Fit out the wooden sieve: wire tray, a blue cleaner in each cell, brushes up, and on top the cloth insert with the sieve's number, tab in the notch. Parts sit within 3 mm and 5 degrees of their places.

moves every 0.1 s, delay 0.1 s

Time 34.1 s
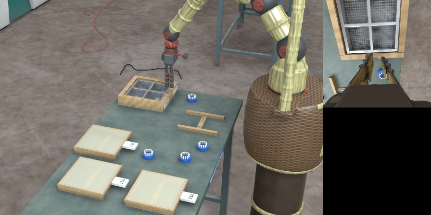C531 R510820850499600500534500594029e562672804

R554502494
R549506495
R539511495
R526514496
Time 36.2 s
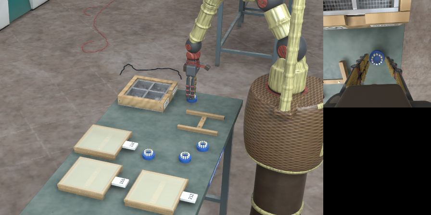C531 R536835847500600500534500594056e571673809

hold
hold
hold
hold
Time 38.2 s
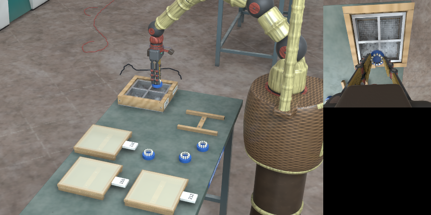C531 R486813848501600500534500594039e553677800

R452504500
R463507500
R476509500
R488509501
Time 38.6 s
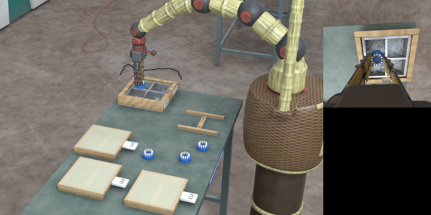C531 R466815848501600500534500594039e543692799

R496507501
R500505500
hold
R501500500
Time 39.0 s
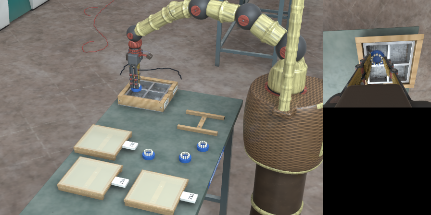C531 R462819848500600500534500594039e541698799

hold
hold
hold
hold
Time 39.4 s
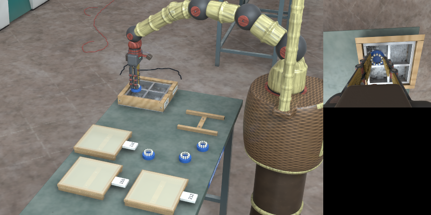C531 R462819848500600500534500594039e541698799

R503500500
R504505500
R504512501
R503517501
R502517501
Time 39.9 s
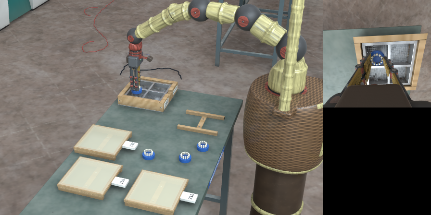C531 R462823849500600500534500594039e541700799

R502513500
R502509499500500501511
R502505499
R502502500
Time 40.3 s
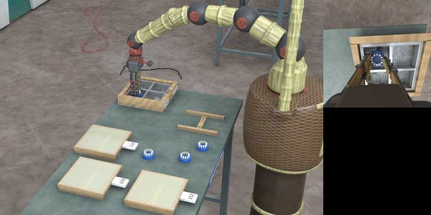C531 R462829848500600500534500594039e540705800

hold
hold
hold
hold
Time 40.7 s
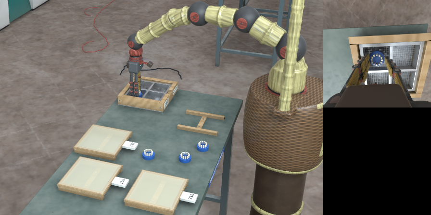C531 R462830849500600500534500594050e540706800

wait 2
R502495500
R502490500
R502482497
R504475490
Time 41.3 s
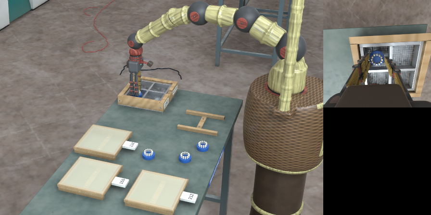C531 R462828849499600500534500594050e540704800

R505473478
R507480461
R509488448500500499506
R509494443
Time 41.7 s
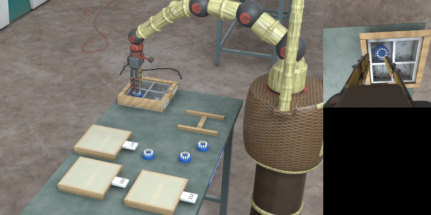C531 R464820840499600500534500594050e542692795

R509497442
R510499443
R510499443
R511498443
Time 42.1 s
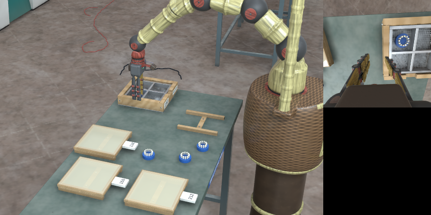C531 R467819816500600501534499594054e542681783

R510498443
R510498443
R510498443
R510498443
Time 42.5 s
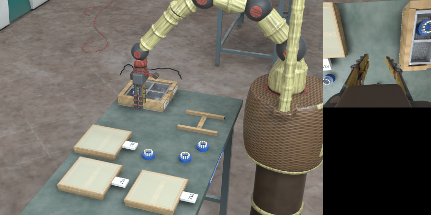C531 R470819789500600501534499594056e542673767

R510498443
R510498443
R510498443
R510499443
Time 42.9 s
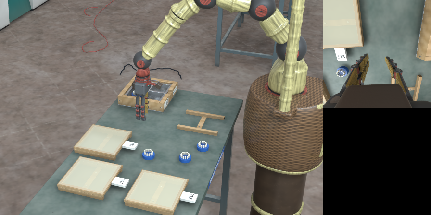C531 R473819768500600501534499594056e543670757

R509498443
R510498443
R510499444
R510501445
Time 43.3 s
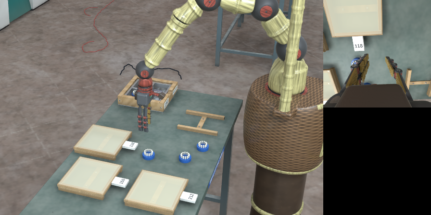C531 R476819744500600501534499594056e544668743

R509505450
R507511459
R505515472
R503515486
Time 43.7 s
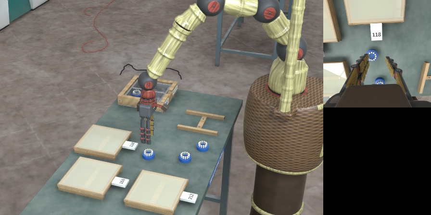C531 R479822724500600501534499594056e544669731

R502511496
hold
hold
R502498500500500500500
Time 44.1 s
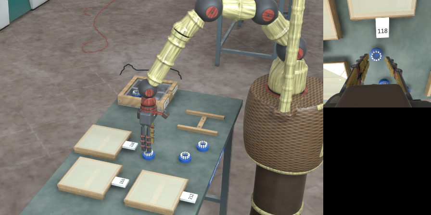C531 R479827720500600500534500594056e542673729

hold
hold
hold
hold
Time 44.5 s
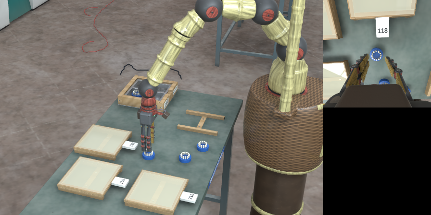C531 R480827720500600501534499594056e542673729

hold
R501501500
R500505500
R499511500
R499515500499500501478
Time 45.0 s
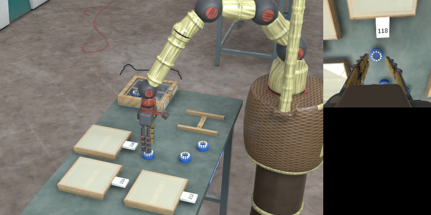C531 R479829720500600500534499594056e541675729

R500514500
R501510501
R501504500
hold
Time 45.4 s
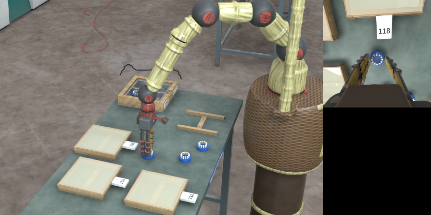C531 R478834720500600500534500594050e539679729

R502498500
hold
hold
R501498501500500500492
hold
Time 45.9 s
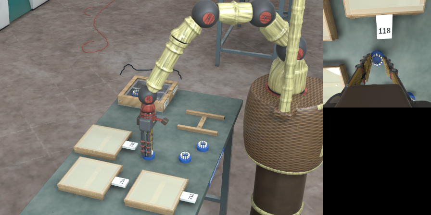C531 R479835720500600500534500594039e539679729

hold
hold
R502495500
R502490500
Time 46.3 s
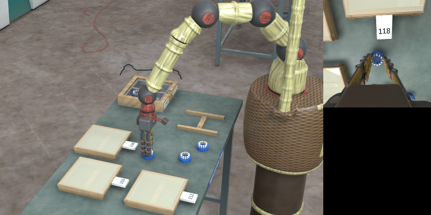C531 R478835720500600500534500594039e539679729

R501481501
R501471502
R500462508
R500457518
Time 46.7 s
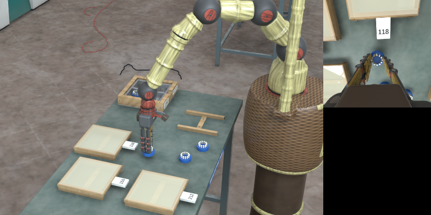C531 R478829720499600500534501594039e542674729

R499460531
R498471544
R498484553
R497493556
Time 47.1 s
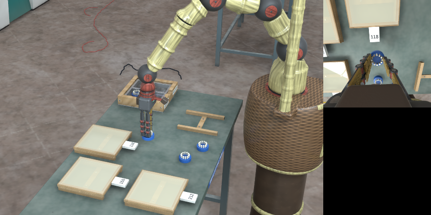C531 R478813734499600499534501594039e547663740

R498498557
R498499557
R498498557
R498497557
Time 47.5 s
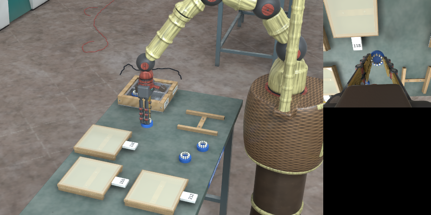C531 R477813755500600499534501594039e546664750

R498497557
R498498557
R497498557
R497499557
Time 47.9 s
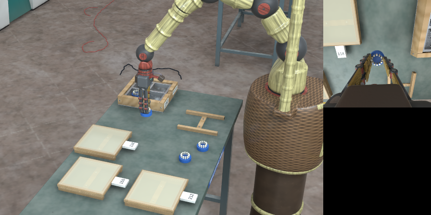C531 R475813781500600499534501594039e546667766

R497498556
R498498556
R498497557
R498498557
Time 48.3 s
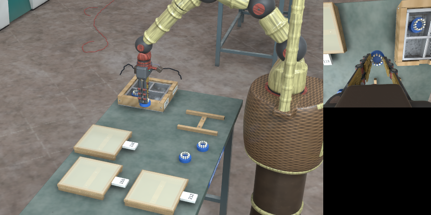C531 R474813802500600499534501594039e546670775

R497498557
R498499556
R497498557
R498498557
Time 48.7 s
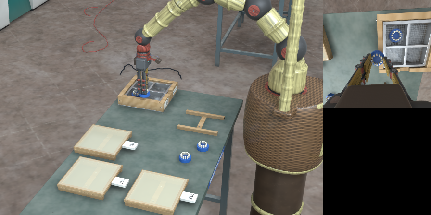C531 R473813828500600499534501594039e546679791

R498498557
R498498556
R498499555
R498501552
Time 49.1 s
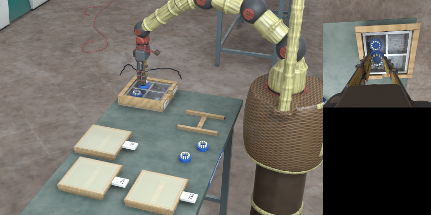C531 R471813852500600499534501594039e547690802

R499504545
R499508535
R500509523
R501509511
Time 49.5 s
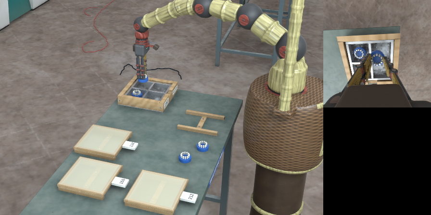C531 R470816870500600499534501594039e547704810

R501506504
R501504500
R501502499
R501499499
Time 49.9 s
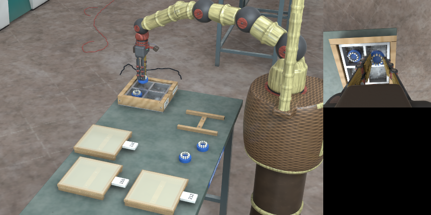C531 R470819872500600500534500594039e547706811

hold
hold
R502498499
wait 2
R502500499
R502506498
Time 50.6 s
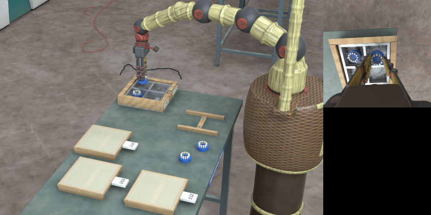C531 R470819872500600500534500594039e547707811

R503512498
R502516498
R502516499
R502513499
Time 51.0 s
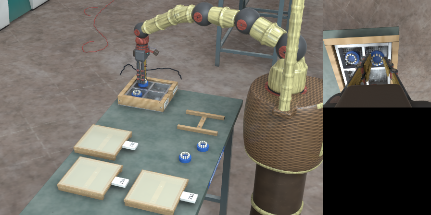C531 R470825872500600500534500594039e546710811

R502509499500500500511
R502505498
hold
hold
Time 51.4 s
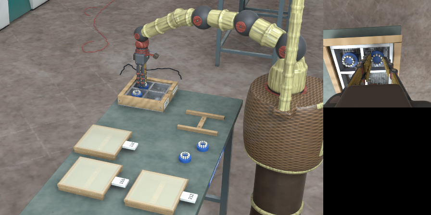C531 R470829872500600500534500594039e546715812

R502499499
hold
hold
hold
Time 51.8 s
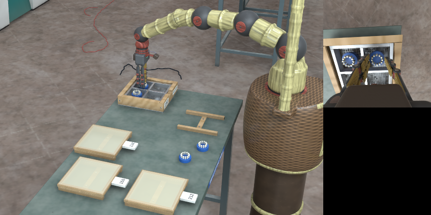C531 R470830872500600500534500594050e546715812

hold
R502495499
R502490499
R503482496
R507474490
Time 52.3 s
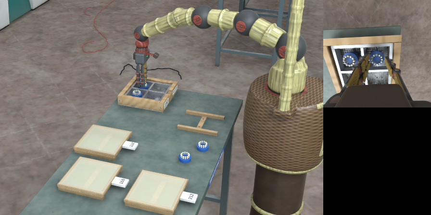C531 R470827871500600500534500594050e546712811

R512472480
R520479465
R526488453500500500506
R528494448
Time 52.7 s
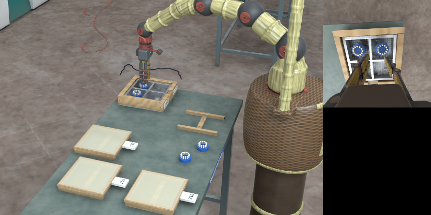C531 R477819859499600500534500594050e549691805

R528497448
R528499448499499499500
R529499449
R529498449
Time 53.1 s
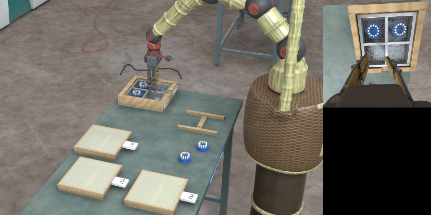C531 R488818837499600501533500594056e553676795

R530498449
R529498448
R529499448
R529499449
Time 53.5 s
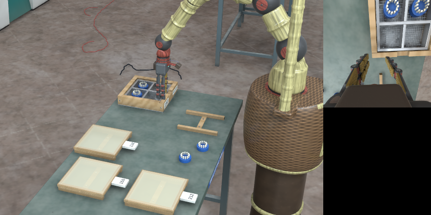C531 R498818818499600501533500594056e556667787

R529498450
R529498450
R529498449
R529499449
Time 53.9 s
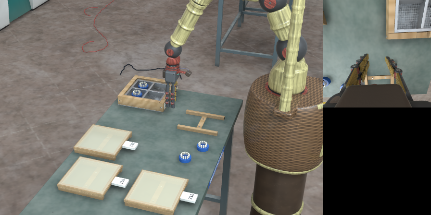C531 R509818797500600501534500594056e559660776

R529499449
R529498449
R529498449
R529498450
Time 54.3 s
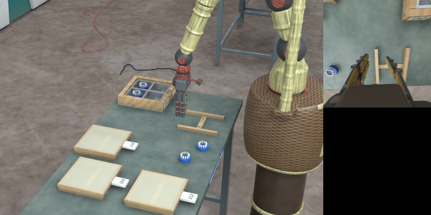C531 R520818775500600501534500594056e563654764

R529499450
R529499449
R528500449
R527502450
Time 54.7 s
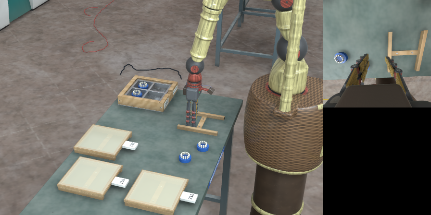C531 R532818754500600501534500594056e566650752

R525507456
R520514465
R514518477
R508517488
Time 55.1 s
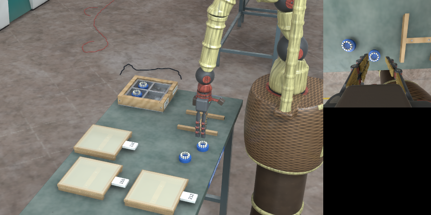C531 R541823737500600501533500594056e567651739

R502511496
R501505499
R502500500
R502498500
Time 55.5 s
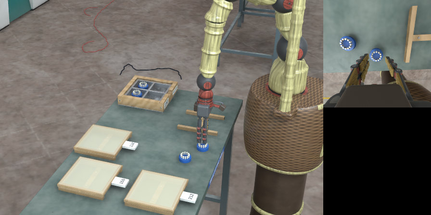C531 R541827735500600500534500594056e564656737

hold
hold
hold
R500502500
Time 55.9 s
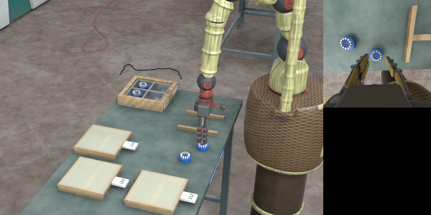C531 R542827735500600500534500594056e564656737

R500506500
R499511500501500500500
R499515500501500500478
R500514499
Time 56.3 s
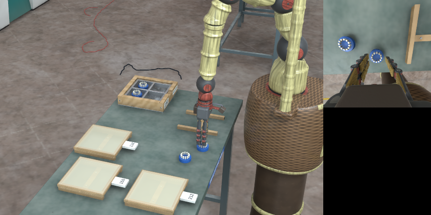C531 R541831735500600500534500594056e561658736

R501510500
R501504500
hold
hold
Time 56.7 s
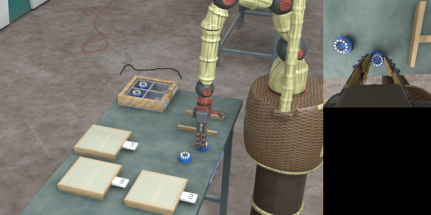C531 R541835735500600501534499594044e558663736

hold
hold
R501499501500500500492
hold
hold
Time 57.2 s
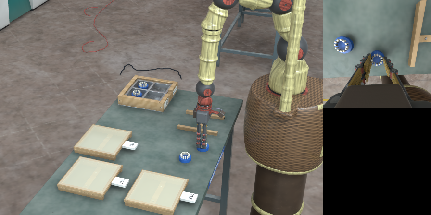C531 R541835735500600501534499594039e558663736

hold
R502496500
R502491500
R501482501
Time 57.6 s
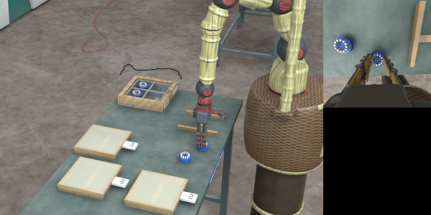C531 R541835735500600501534499594039e559663736

R500472502
R498464506
R495458515
R491460526
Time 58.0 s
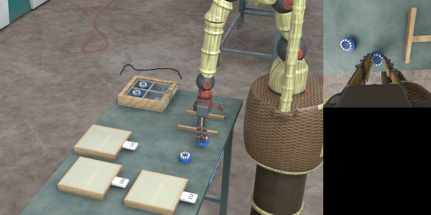C531 R540823736500600500533500594039e567650739

R486469539
R482482548
R481492553
R480497553
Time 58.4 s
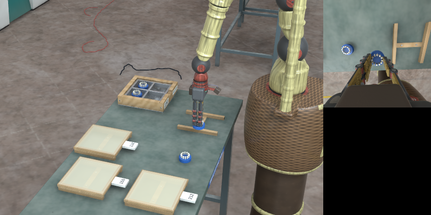C531 R535813750500600500534500594039e571645748

R481499553
R481499553
R481499554
R481499554
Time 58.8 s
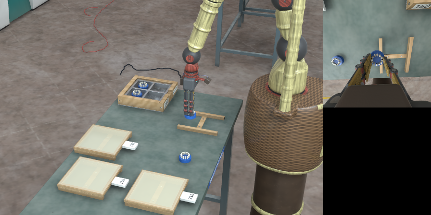C531 R527812771500600500534500594039e569647760

R481498554
R481499554
R480499554501501501500
R481499553
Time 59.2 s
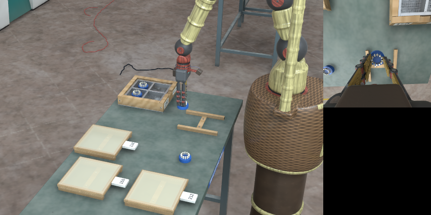C531 R518812796500600500534500594039e566653775

R481499553
R481499553
R481499553
R481498553
